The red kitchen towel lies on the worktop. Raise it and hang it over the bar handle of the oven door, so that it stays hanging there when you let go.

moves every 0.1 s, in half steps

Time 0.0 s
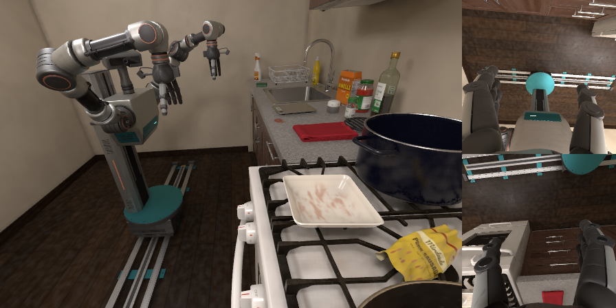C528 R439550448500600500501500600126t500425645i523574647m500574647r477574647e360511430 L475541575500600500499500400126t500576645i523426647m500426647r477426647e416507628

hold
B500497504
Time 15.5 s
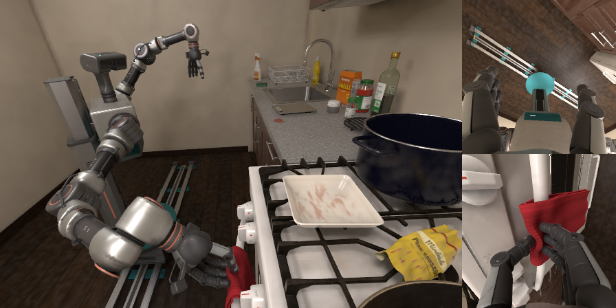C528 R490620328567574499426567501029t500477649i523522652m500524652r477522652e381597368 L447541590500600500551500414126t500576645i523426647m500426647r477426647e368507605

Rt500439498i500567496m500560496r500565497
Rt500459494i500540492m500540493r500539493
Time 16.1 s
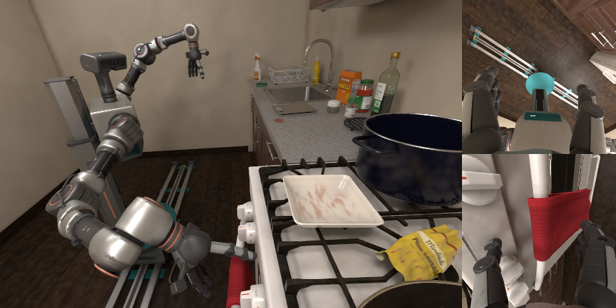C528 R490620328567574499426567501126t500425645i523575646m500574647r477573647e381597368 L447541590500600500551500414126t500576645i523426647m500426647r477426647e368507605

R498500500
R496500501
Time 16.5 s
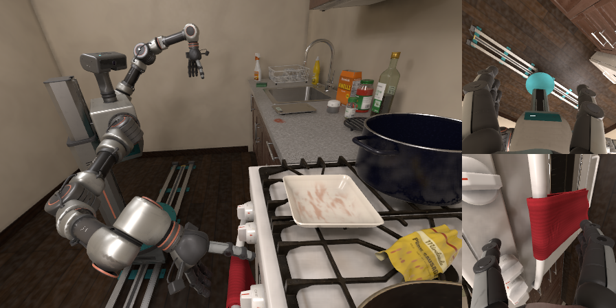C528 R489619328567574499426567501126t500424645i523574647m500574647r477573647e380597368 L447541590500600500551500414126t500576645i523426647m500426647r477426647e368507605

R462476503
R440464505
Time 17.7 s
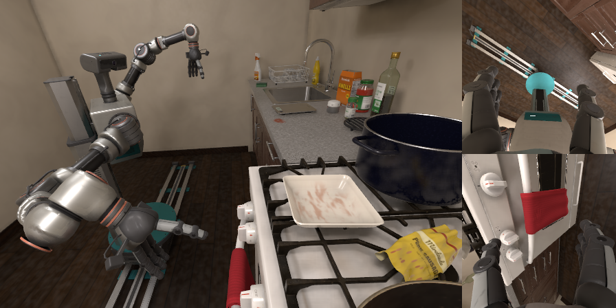C528 R464604330567574499426567501126t500424645i523574647m500574647r477573647e359593370 L447541590500600500551500414126t500576645i523426647m500426647r477426647e368507605

hold
hold
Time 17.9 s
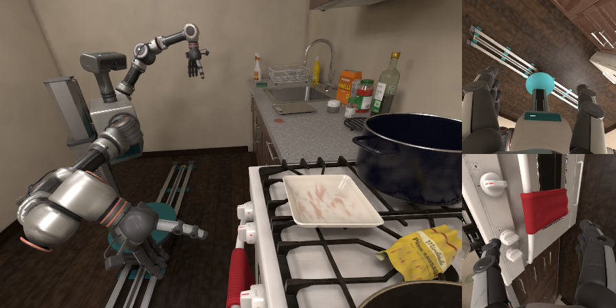C528 R464604330567574499426567501126t500424645i523574647m500574647r477573647e359593370 L447541590500600500551500414126t500576645i523426647m500426647r477426647e368507605

hold
hold
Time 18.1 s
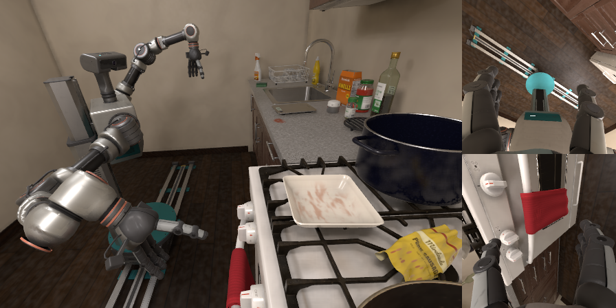C528 R464604330567574499426567501126t500424645i523574647m500574647r477573647e359593370 L447541590500600500551500414126t500576645i523426647m500426647r477426647e368507605

hold
hold
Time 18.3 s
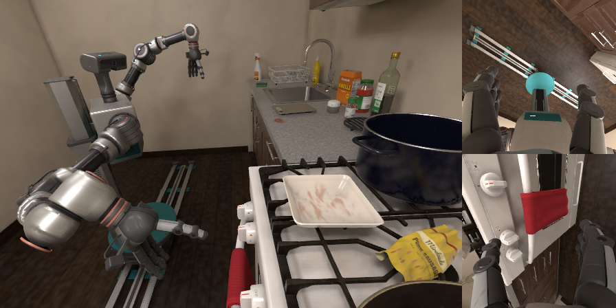C528 R464604330567574499426567501126t500424645i523574647m500574647r477573647e359593370 L447541590500600500551500414126t500576645i523426647m500426647r477426647e368507605

done
